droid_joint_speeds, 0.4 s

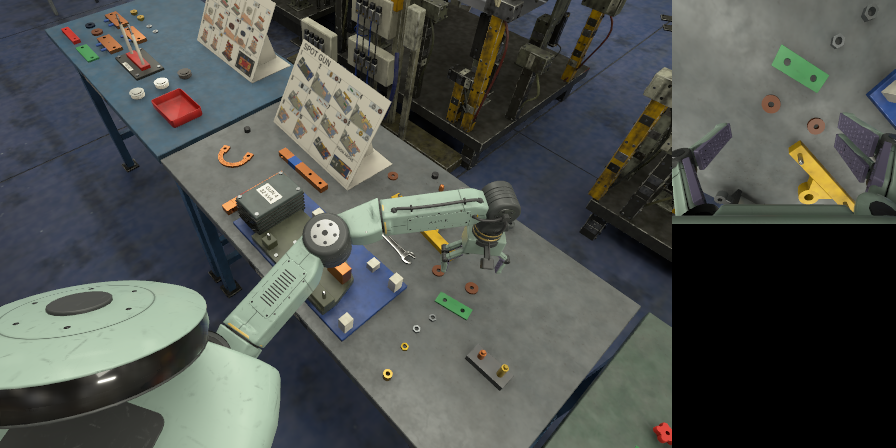R joints 17 106 93 52 -105 -98 -80, 699 -457 84, -1 0 -100, -18 98 1, 120. Torso joints 613. Base. Camera 39 -307 1005, 59 18 -79, 29 -96 0

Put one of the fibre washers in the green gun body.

[0.02, -0.01, 0.00, -0.02, 0.01, 0.00, 0.01, 0.00, 0.000, 0.000, 0.000, 0.000]
